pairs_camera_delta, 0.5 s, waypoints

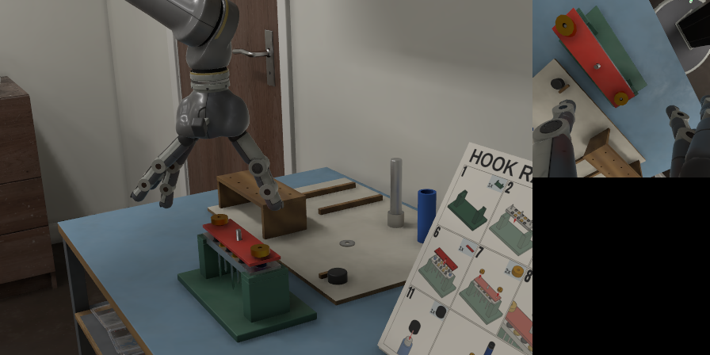R -76 30 1208, 5 95 30, -98 -1 20, 152, tips 0 -91 177, 30 124 157, 0 90 179, -30 125 157. Base. Camera 540, -5 -95 -31

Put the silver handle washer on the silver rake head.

position x=+59 y=-6 z=+23 rotation rx=-0.3 ry=-4.4 rz=-1.4 grip=-24 thumb thumb_x=+0 thumb_y=+14 thumb_z=-1 index index_x=+0 index_y=+0 index_z=+0 middle middle_x=+0 middle_y=-17 middle_z=-1 ring ring_x=+0 ring_y=+1 ring_z=+0 | base forward=+0 left=+0 turn_left=+0.0
